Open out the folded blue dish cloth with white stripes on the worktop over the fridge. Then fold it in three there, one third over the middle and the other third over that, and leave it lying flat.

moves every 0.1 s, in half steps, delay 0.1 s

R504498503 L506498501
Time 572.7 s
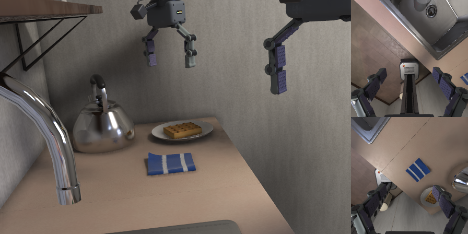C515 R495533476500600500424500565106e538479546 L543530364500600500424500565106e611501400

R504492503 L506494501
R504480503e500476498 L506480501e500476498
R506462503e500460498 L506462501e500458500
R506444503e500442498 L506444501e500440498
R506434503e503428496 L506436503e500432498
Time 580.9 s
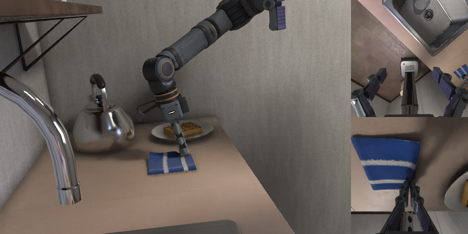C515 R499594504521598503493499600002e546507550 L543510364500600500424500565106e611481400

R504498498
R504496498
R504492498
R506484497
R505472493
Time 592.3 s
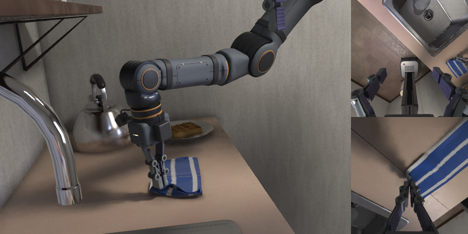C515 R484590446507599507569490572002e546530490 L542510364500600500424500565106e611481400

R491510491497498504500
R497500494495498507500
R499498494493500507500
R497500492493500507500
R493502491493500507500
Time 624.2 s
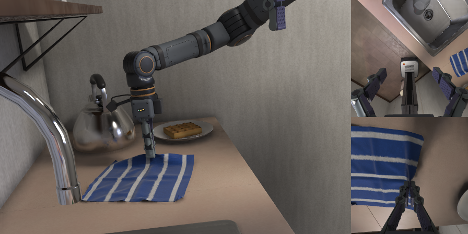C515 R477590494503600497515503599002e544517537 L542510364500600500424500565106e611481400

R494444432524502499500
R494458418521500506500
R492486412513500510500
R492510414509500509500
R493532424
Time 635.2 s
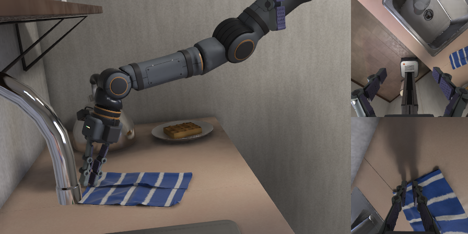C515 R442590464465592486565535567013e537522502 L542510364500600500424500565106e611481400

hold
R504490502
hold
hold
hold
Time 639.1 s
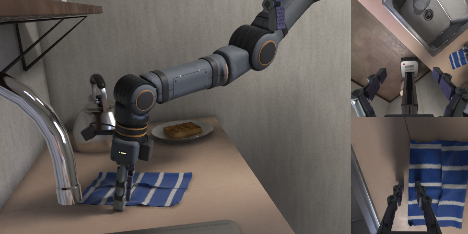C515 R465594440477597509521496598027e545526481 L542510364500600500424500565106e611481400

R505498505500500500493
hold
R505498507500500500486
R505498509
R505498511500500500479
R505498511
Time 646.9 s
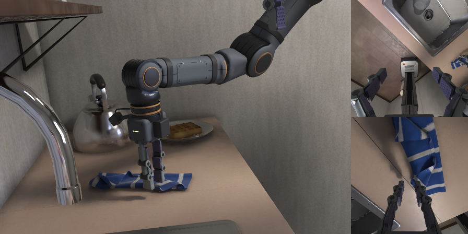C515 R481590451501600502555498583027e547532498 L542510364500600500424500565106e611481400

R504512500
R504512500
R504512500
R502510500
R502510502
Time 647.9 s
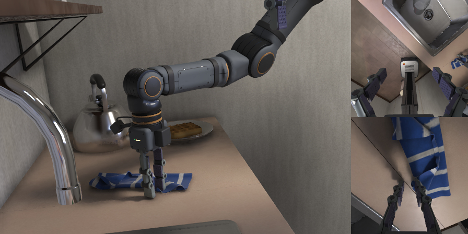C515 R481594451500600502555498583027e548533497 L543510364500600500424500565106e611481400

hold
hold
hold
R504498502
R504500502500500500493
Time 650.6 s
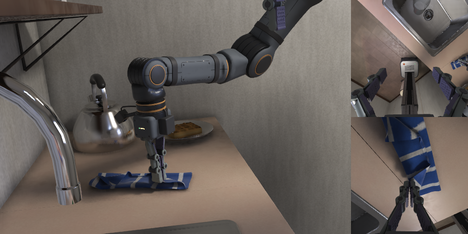C515 R484589455501600502555498583001e548534504 L542510364500600500424500565106e611481400

R504496500
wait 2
R522476516496510502500
R542460531493518505500
R560462549487520510500
R567482556483518512500
R567510554487516510500
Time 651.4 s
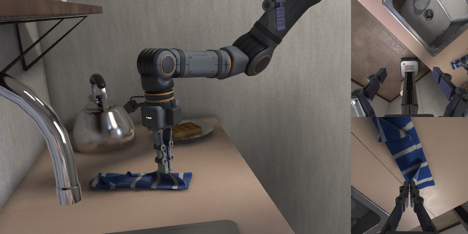C515 R490584460496600497563505578001e551532523 L542510364500600500424500565106e611481400

R560534547491514505500
R544548535489510505500
R531550524487508508513
R522530517
R518510514496502500500
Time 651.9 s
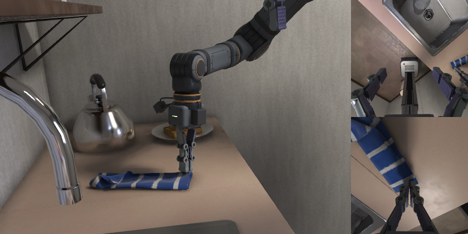C515 R501592469489599489568516571001e556527541 L542510364500600500424500565106e611480400

R511498511503500496500
R507498507511500491500
R509502507514500486500
R513502507516500486500
R515502510515500488500
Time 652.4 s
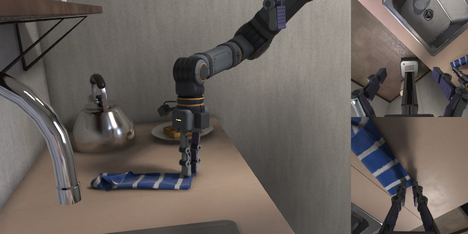C515 R502593471495600493569508571014e556529537 L542510364500600500424500565106e611481400

R516500512511500493500
R516496514505500495500
R516490512
R511472511
R507458509
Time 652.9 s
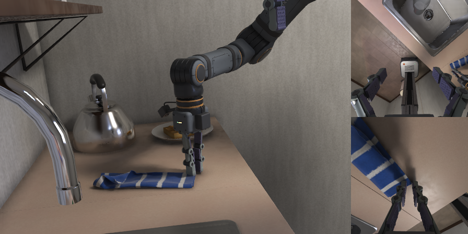C515 R505593473500600499570501572014e556529538 L543510364500600500424500565106e611481400

R504460503
hold
R504492502
hold
hold
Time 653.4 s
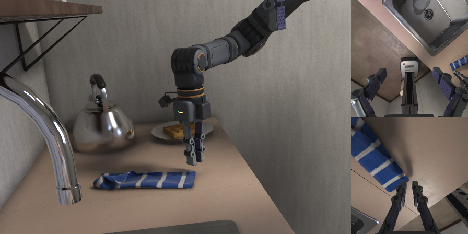C515 R506588474500600499570501572014e553525540 L542510364500600500424500565106e611481400

R464482486500478500510
R422466473500458500500
R388464459500442502500
R380474456500436504500
R380486454503434510500
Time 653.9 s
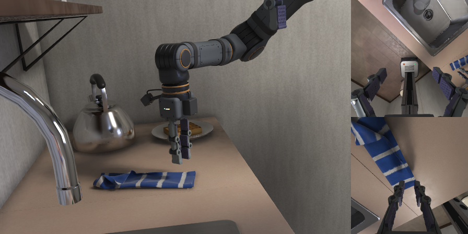C515 R492584469500600499550501586024e548529525 L543510364500600500424500565106e611481400

R380492454504432518500
R388500457503438524500
R399506462501448526500
R416512470501462522500
R433516476500474518500
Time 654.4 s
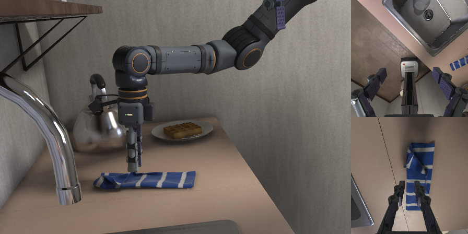C515 R466584460489599498507503600024e542527503 L542510364500600500424500565106e611481400

R456514483501484512500
R475508489501492508500
R491502495
hold
hold
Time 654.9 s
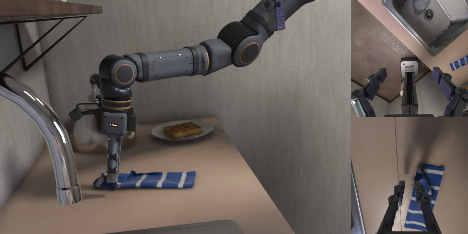C515 R458587456483599497497502600024e540525497 L542510364500600500424500565106e611481400

hold
hold
R507496505500470504500
R509496509500440504500
R510496513500420504500
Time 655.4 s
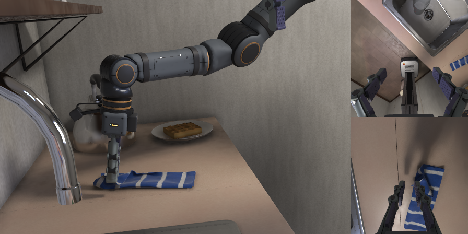C515 R458587457482598496488502599024e540526500 L542510364500600500424500565106e611481400

R510496513500416500500
R510498515500414498500
R510498513498414496500
R510498513498414498500
R510496513496416500500
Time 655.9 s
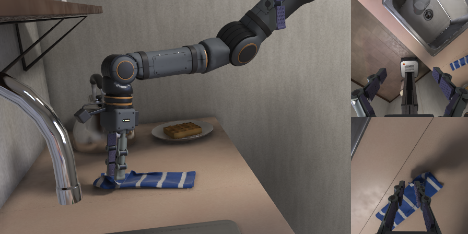C515 R460587460489598486431503572024e539524505 L542510364500600500424500565106e611481400

R510496513495424505500
R510498513491438507500
R509500511493458507500
R507498507495474505500
R506496503
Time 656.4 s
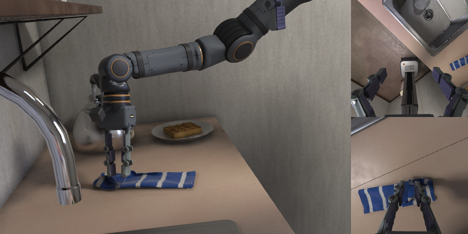C515 R461587462494597477405502531024e538523509 L542510364500600500424500565106e611481400

hold
hold
hold
hold
hold
R504498502
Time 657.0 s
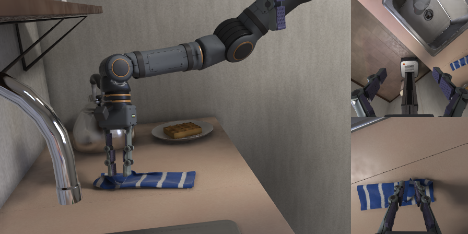C515 R461587462495597476404502528024e539523510 L542510364500600500424500565106e611481400

R504502503
R504506503
R504508502
R504510502
R504510500
R504510502
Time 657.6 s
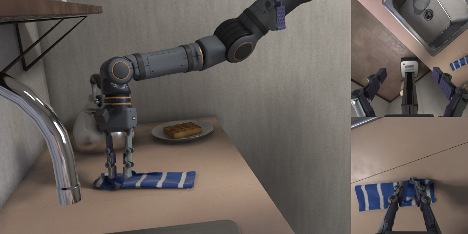C515 R461589463495597476404502528024e539524509 L542510364500600500424500565106e611481400

R504510500
R504510502
R504510500
R502510502
R504510500
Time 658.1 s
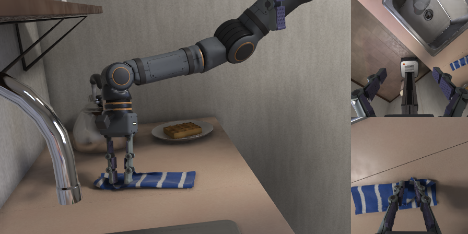C515 R461592463495597476404502528024e539524507 L542510364500600500424500565106e611481400

R504510502
R504512502
R504496502
hold
hold
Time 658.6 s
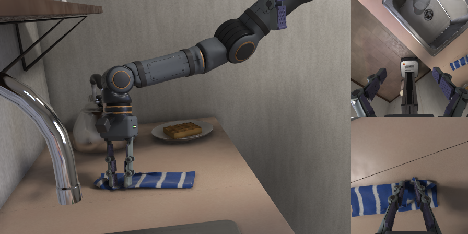C515 R461593463494597476404501528024e539524507 L543510364500600500424500565106e611481400

hold
hold
hold
R504498502
R502500502500500500494
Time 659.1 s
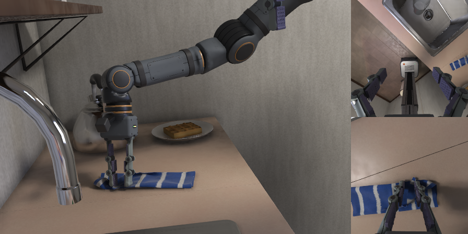C515 R461593463495597476404502528024e539524507 L542510364500600500424500565106e611481400

R500500502
R498498502500500500490
R496498502500500500490
R496498502500500500492
R496498502500500500493
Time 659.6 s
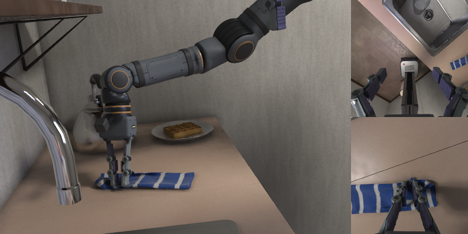C515 R460594463495597476404502528012e538523506 L542510364500600500424500565106e611481400

R496498502
R496498502500500500495
R498498502
R500498502
R502496502
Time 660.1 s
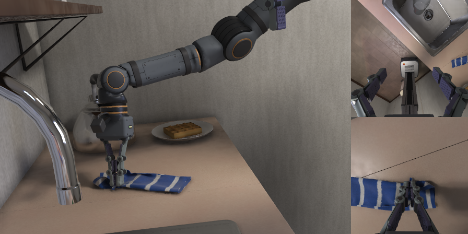C515 R458594463495597476404502528002e537522504 L542510364500600500424500565106e611481400

R502490502
R500482502
R495472505
R493466505
R494470503
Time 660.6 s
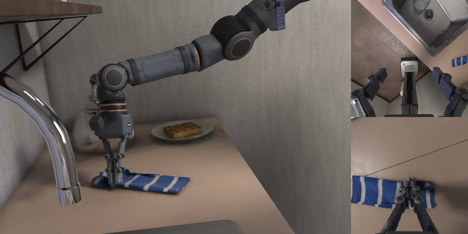C515 R457591464495597476404502528002e536521504 L542510364500600500424500565106e611481400

hold
R502492502
hold
hold
R510510499
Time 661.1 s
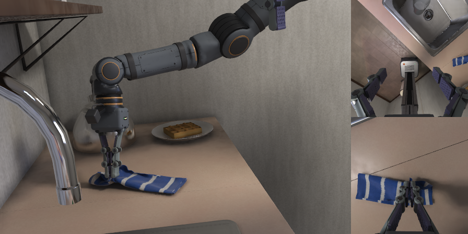C515 R456589464495597476404502528002e535520504 L542510364500600500424500565106e611481400

R516524498
R518528498
R514520498500500502511
R510508499
R508502499
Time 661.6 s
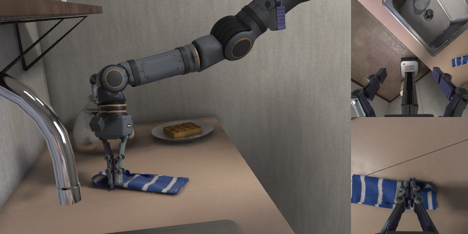C515 R458594464495597476404502528004e537522504 L542510364500600500424500565106e611481400

hold
hold
hold
R504498502500500500513
R508498499
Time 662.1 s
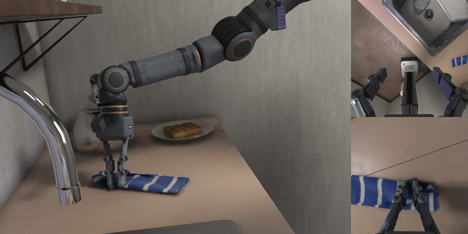C515 R458594463495597476404501528018e537522504 L542510364500600500424500565106e611481400

R514498498500500500516
R516498498
R516498498
R516498498
R518498498
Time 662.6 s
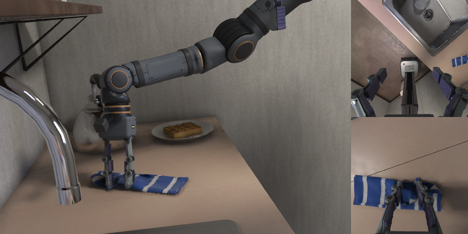C515 R460594463494597476404501527034e539524507 L542510364500600500424500565106e611481400

R516494498
R510490499500500500490
R502476500500500500490
R498468502500500500490
R498470502
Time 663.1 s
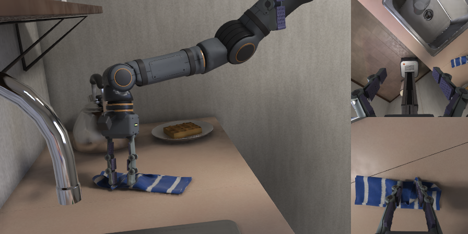C515 R461591462495597476404501528025e539524509 L542510364500600500424500565106e611481400

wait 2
R504496502
hold
R504496502500500500503
R504496502500500500503
R504496502500500500503
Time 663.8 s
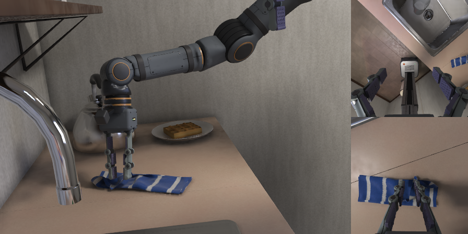C515 R461589463495597476404501527024e539524509 L542510364500600500424500565106e611481400

R504496500500500500503
hold
R504498500
hold
R502496504500500500495
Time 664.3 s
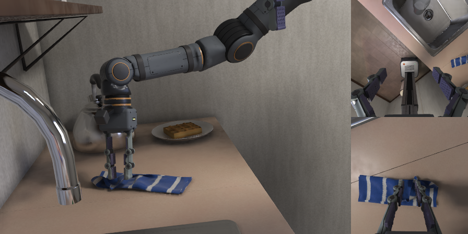C515 R461589463495597476404502527027e539524509 L542510364500600500424500565106e611481400

R504498518502500496500
R504500532503500494500
R504504530503500494500
R502508520
R503512508502500498500
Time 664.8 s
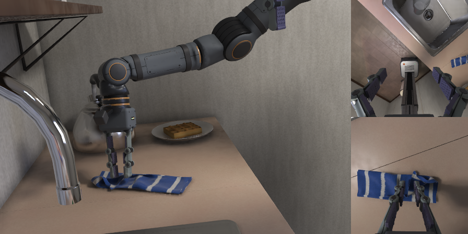C515 R461590467498597478404505527022e537522509 L542510364500600500424500565106e611481400

R504514503
R504510502
R504506500
hold
hold
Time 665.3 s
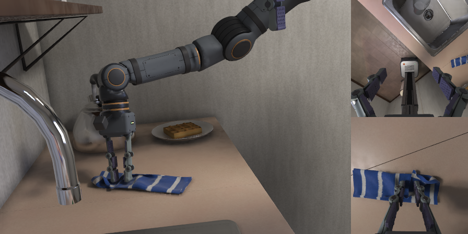C515 R461593467499598478404505527022e537522507 L542510364500600500424500565106e611481400

hold
R506496501500500500478
hold
R504496502
hold
hold
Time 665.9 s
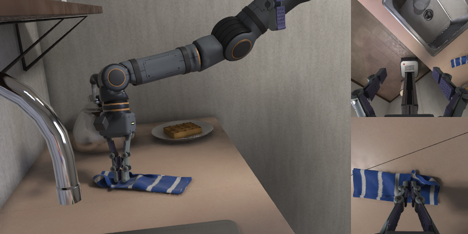C515 R461593467499598478404505527002e537522507 L542510364500600500424500565106e611481400

hold
hold
R504490502
R502484502
R500476502
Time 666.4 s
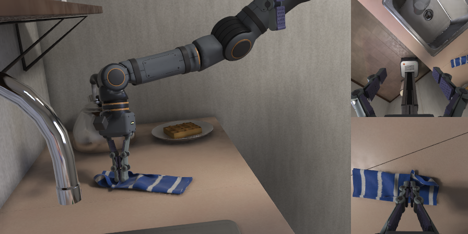C515 R461592468499598478404505527001e537522507 L542510364500600500424500565106e611481400

R498474502
R498478502
hold
hold
R504496502500500502500
